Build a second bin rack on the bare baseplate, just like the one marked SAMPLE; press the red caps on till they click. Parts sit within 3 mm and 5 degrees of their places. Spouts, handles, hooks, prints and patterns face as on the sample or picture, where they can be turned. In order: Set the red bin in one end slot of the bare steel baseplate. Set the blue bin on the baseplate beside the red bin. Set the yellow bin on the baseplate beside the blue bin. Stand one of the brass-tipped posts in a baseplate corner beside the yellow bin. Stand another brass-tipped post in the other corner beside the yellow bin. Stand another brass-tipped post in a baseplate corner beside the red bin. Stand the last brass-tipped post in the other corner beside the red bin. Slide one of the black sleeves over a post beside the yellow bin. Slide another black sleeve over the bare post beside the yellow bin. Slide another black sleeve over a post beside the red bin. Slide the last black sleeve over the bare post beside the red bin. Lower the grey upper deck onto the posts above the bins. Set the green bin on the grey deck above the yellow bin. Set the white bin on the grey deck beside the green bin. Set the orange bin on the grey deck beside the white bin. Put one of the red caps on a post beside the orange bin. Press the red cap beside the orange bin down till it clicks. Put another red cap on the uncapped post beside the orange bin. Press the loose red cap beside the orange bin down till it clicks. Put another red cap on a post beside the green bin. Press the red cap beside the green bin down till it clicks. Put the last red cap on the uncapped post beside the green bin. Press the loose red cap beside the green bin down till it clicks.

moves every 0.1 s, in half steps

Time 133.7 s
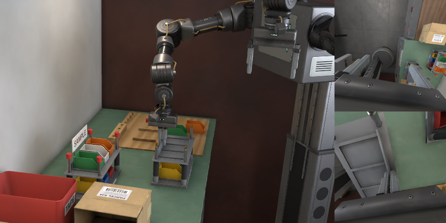C519 R503686668501600500401501516004e505581719 L576581557500600500405500533110e634503536

hold
hold
hold
hold
R501498502
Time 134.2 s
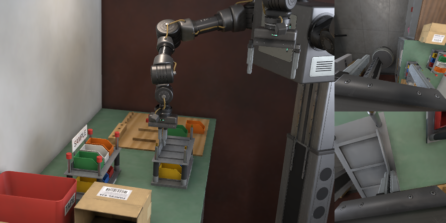C519 R503686668501600500401501516004e505581718 L576581557500600500405500533110e634503536

hold
R501502502500500500514
hold
hold
hold
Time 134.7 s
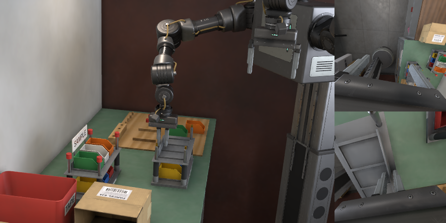C519 R503686668500600500401501516018e505581718 L576581557500600500405500533110e634503536

R500500500
hold
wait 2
R500480500
R498460501
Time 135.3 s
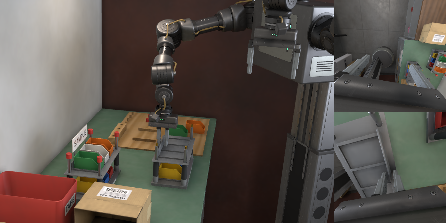C519 R503685668501600500401501516018e505581719 L576581557500600500405500533110e634503536

R494436512500506500500
R491430528500512500506
R477450550502524499500
R469484571502532499500
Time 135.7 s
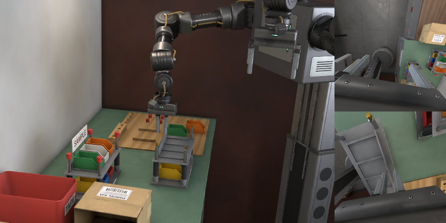C519 R501673673500600500403500524018e502573726 L576581556500600500405500533110e634503536

R467512582502538499500
R468520583502538499500e499506569
R474522582502538499500
R480520580502538499500
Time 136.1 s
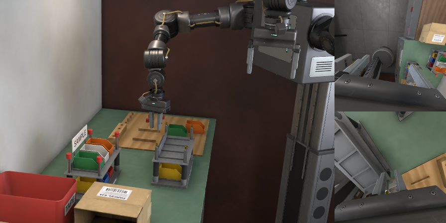C519 R495676690501600501412501548024e503574740 L576581557500600500405500533110e635503536

R490520577502538499500
R493520578502538499500
R500522578502538499500
R505522577502538499500
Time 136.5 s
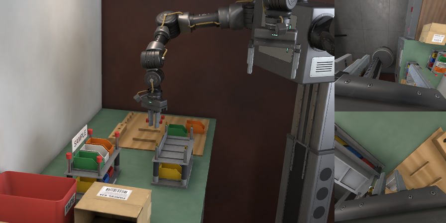C519 R494680705503600501428501570024e505577753 L576581557500600500405500533110e635503536

R510520574502538499500
R514520573502538499500
R519520572502538499500
R523520572501538497500
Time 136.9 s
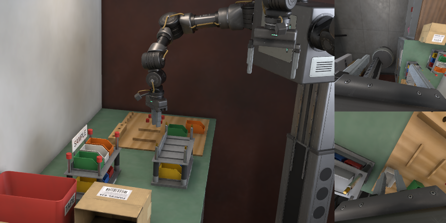C519 R496684720504600501449501586024e509579766 L576581557500600500405500533110e635503536

R527520571502538499500
R532520570502538499500e529502563
R537520571502538499500e532500563
R541520569501538497500
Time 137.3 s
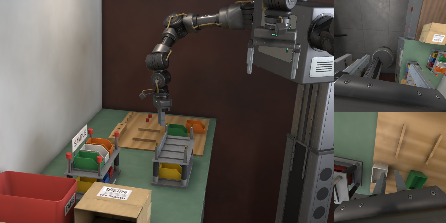C519 R503688734505600501474501597024e515580779 L576581557500600500405500533110e635503536

R545520568501538497500
R548520566500538500500
R551520567502538499500
R553520563501536497500
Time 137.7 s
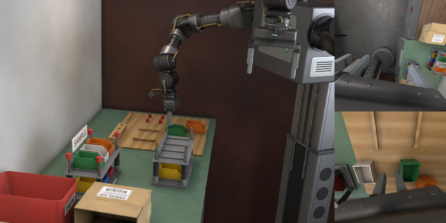C519 R513692747506600500501500600024e524582791 L576581557500600500405500533110e634503536

R543516551501528497500
R532510536500520500500
R516504516
R506502505500504500500
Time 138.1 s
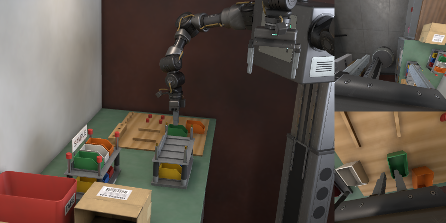C519 R520695755507600499516500599024e530582797 L576581557500600500405500533110e634503536

hold
hold
hold
R500510500
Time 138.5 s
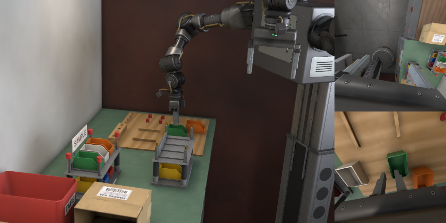C519 R519695755507600499516500599024e530582797 L576581557500600500405500533110e635503536

R502522499
R502538499
R501544502
R500540500500498500500
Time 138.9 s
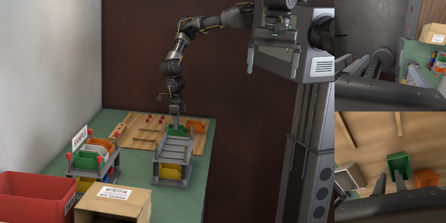C519 R520701755507600499516500599024e529586795 L576581557500600500405500533110e635503536

R500530500
hold
hold
hold
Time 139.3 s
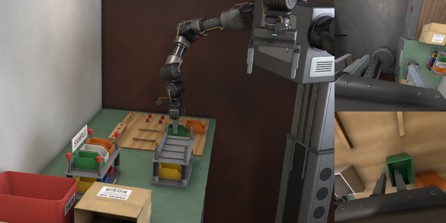C519 R520705755507600499515500599024e528588793 L576581557500600500405500533110e635503536

R500500500500500500476
hold
hold
hold
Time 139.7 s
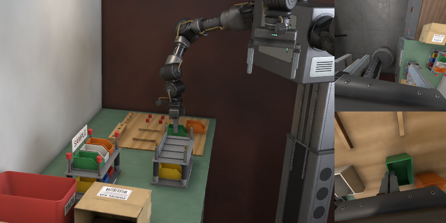C519 R520705755507600499515500599002e528588793 L576581557500600500405500533110e635503536

hold
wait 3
R500480500e496480505
R500454500e500468514
R499422498e507452527
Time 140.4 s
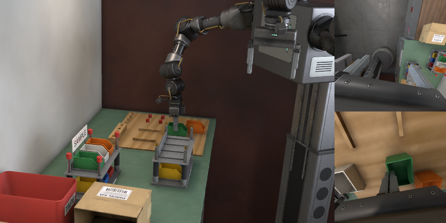C519 R519701755507600499515500599002e528585795 L576581557500600500405500533110e635503536

R502400496
R502386489
R500384478
R498390462
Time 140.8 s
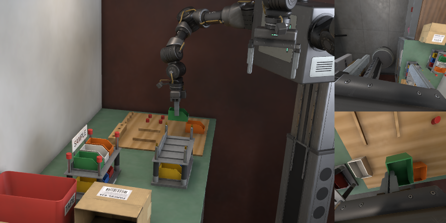C519 R520680753506600498515501599002e531574801 L576581557500600500405500533110e634503536

R496398445
R494422421e452472453
R494444400
R493468388
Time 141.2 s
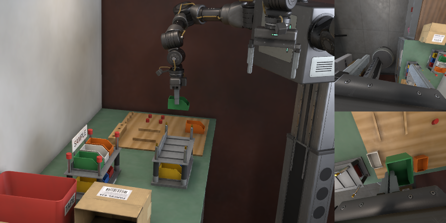C519 R518663739507600499515500599002e523569793 L576581557500600500405500533110e635503536

R494484383
R493492381e435496385
R494494380e440484379
R495494381
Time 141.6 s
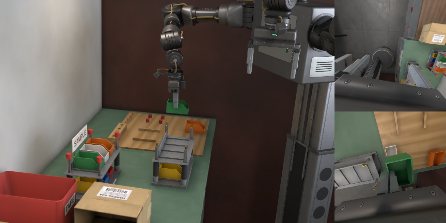C519 R516661715507600499515500599002e509568771 L576581557500600500405500533110e634503536

R494494383
R493494381
R494492383e479498383
R495492381e485478377
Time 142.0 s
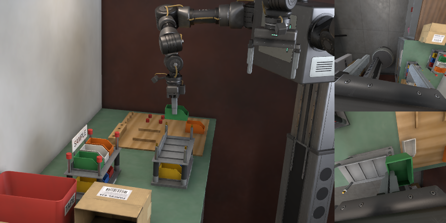C519 R515660691507600499515500599002e503568747 L576581557500600500405500533110e634503536

R494492383e493474381
R494494383e502486387
R494494383e509500387
R494500383e517500388
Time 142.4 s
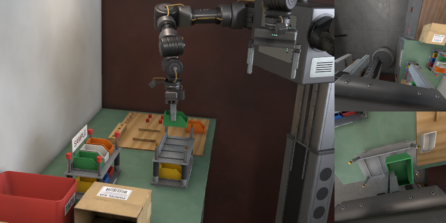C519 R513659667507600499515500599002e502565723 L576581556500600500405500533110e635503536

R493510385e524508391
R495534399
R495560416
R496566449
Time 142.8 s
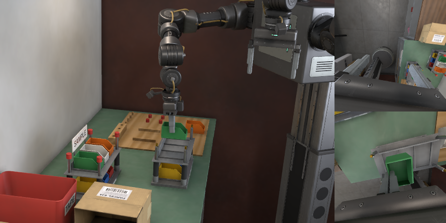C519 R512665647508600499515499599002e507569702 L576581556500600500405500533110e634503536

R497556478
R499532498
R499512503
hold
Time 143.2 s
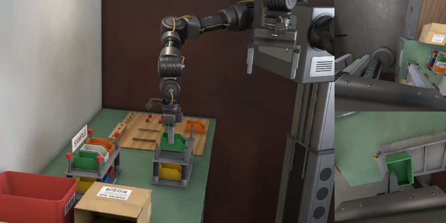C519 R511672644507600499515500599002e509575698 L576581557500600500405500533110e634503536

hold
hold
R500510500
R498522501
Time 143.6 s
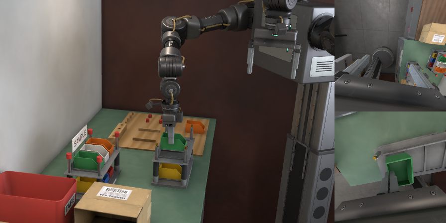C519 R511673644507600499515500599002e509575698 L576581556500600500405500533110e634503536

R498534501
R496536501
R497532499
R500522500
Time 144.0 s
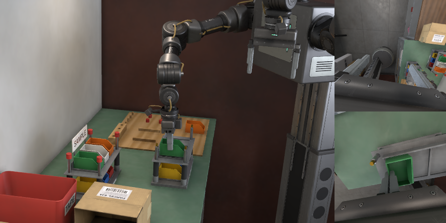C519 R510680644507600499515500599002e511580697 L576581557500600500405500533110e634503536

R500512500
hold
hold
hold
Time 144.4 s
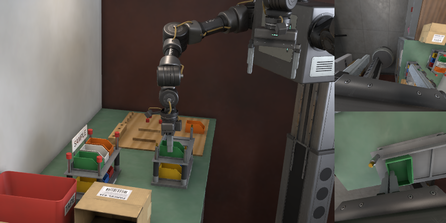C519 R511681644507600499515500599002e511581697 L576581557500600500405500533110e634503536

R501500502498500501515
hold
hold
hold
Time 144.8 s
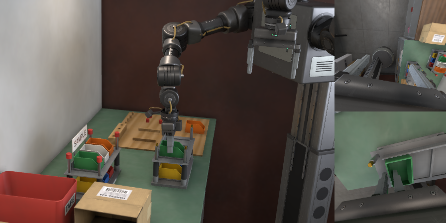C519 R511681644507600498515501599017e511581697 L576581557500600500405500533110e634503536

hold
hold
R499482498
R500462500
R502434510
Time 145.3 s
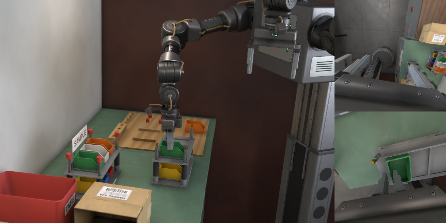C519 R511676644507600498515501599017e510579698 L576581556500600500405500533110e634503536

R512426528502500499507
R523450557
R533488586e473488580
R536516604e476504588
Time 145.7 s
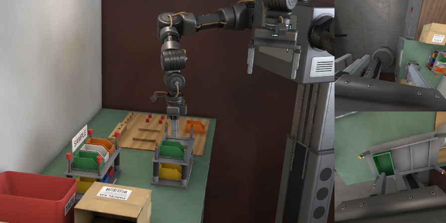C519 R516669656507600499515500599024e505572709 L576581556500600500405500533110e634503536

R531522608
R527524605
R523524606
R517524608
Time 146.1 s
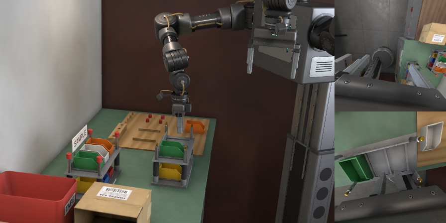C519 R521673678507600499515500599024e503575728 L576581557500600500405500533110e635503536

R509524608
R502524608
R496526610
R490524609e518504602
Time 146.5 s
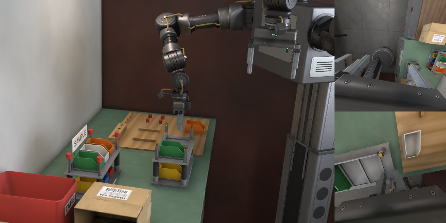C519 R522678699507600499515500599024e504578749 L576581557500600500405500533110e635503536

R486524610e522498602
R479524607e527496598
R475526605e532498595
R473540591
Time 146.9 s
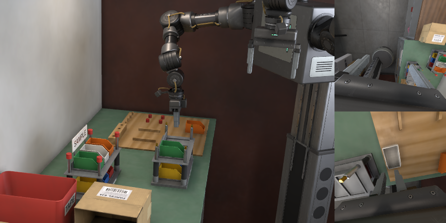C519 R518683720507600499515500599024e510577768 L576581557500600500405500533110e635503536

R478558576
R486560546
R493548522
R497526502
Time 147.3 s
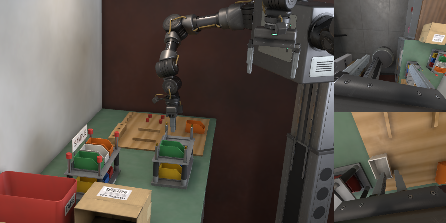C519 R516694729507600499515500599024e514582775 L576581557500600500405500533110e635503536

R501510497
hold
hold
hold
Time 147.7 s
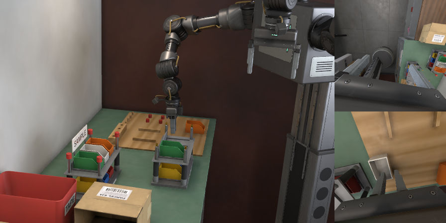C519 R516695729507600499515500599024e514583775 L576581557500600500405500533110e634503536

R498510501
R497522499
R499538498
R499544498
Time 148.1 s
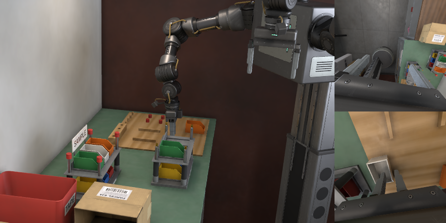C519 R515700729507600499515500599024e514586773 L576581557500600500405500533110e634503536

R501540502
R500528500
R500516500
hold
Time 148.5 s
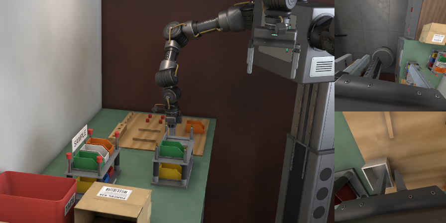C519 R515705729507600499515500599024e515590771 L576581557500600500405500533110e634503536

hold
R500498500500502500476
hold
hold
hold
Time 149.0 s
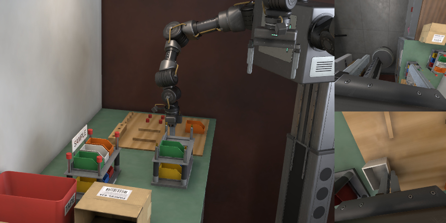C519 R515705729507600499516500599003e515590772 L576581557500600500405500533110e634503536

hold
hold
R500482500
R500458500e492466510
R500426500
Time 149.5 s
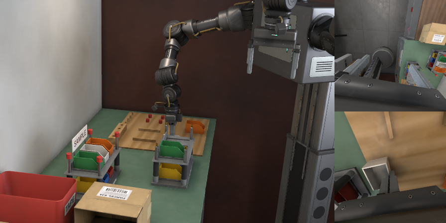C519 R515702729507600499516500599002e514587773 L576581557500600500405500533110e634503536

R502402499
R501388494
R502384489
R502386482
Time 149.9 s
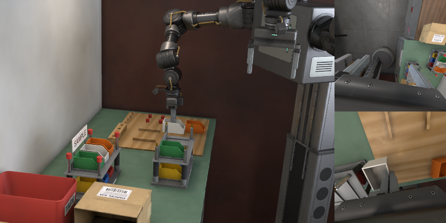C519 R515680728507600498516501599002e514575778 L576581557500600500405500533110e634503536

R501392473e487432492
R500398454e479436470
R502410436
R503442413
